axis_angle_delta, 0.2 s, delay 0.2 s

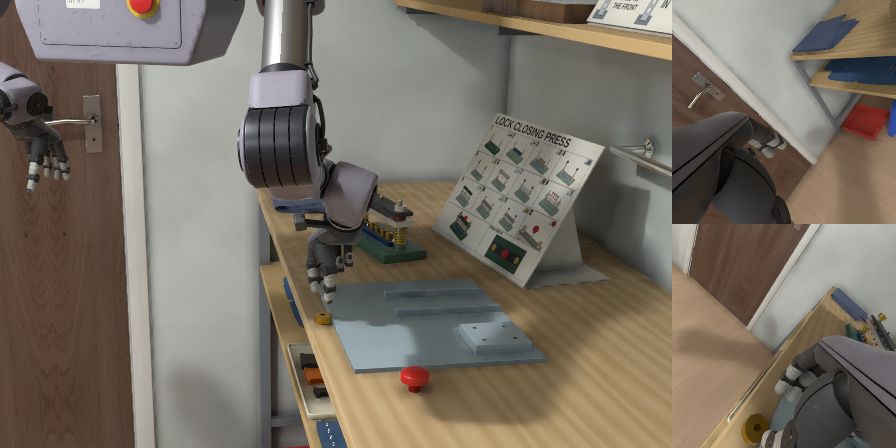R 161 -247 56, 0 -1 -100, 88 48 -1, 38, tips 15 20 124, 23 74 125, 5 74 126, -11 40 66, -27 38 59. L 319 340 175, 0 0 -100, -100 0 0, 96, tips 15 12 123, 26 -105 124, 5 -106 125, -16 -106 122, -40 -102 103. Base. Camera -1298 -578 589, 94 20 -27, 21 -98 1

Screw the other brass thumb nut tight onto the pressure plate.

right position: -1.3 0.3 -1.2; rotation: 0.67 0.25 0.70 0.7; gripper: 3.8; thumb: 0.0 0.0 0.0; index: 0.0 0.0 0.0; middle: 0.0 0.0 0.0; ring: 0.0 0.0 -0.1; little: 0.0 0.0 -0.1
left position: 0.1 0.0 0.0; rotation: 0.36 -0.89 0.28 0.1; thumb: 0.0 0.0 0.0
